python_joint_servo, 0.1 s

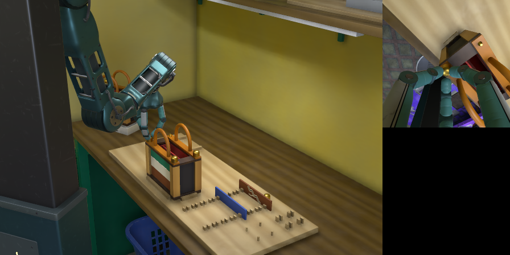R joints 10 10 101 40 -101 109, 446 1 175, 0 -1 -100, -31 -95 1, 13, tips 0 -15 153, 13 7 152, -13 8 153. Torso joints 823. Base. Camera -843 -684 813, 85 36 -39, 38 -92 -1
arm.servo_j([0.182, 0.173, 1.755, 0.697, -1.761, 1.898])
arm.gripper.move(0.013)
arm.move_thumb(0.000, -0.015, 0.153)
arm.move_index(0.013, 0.007, 0.152)
arm.move_middle(-0.013, 0.008, 0.153)
torso.move(0.823)
base.move(0.000, 0.000, 0.000)

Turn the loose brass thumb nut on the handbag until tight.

arm.servo_j([0.187, 0.233, 1.666, 0.743, -1.933, 1.654])
arm.gripper.move(0.012)
arm.move_thumb(0.000, -0.015, 0.152)
arm.move_index(0.012, 0.007, 0.153)
arm.move_middle(-0.013, 0.007, 0.153)
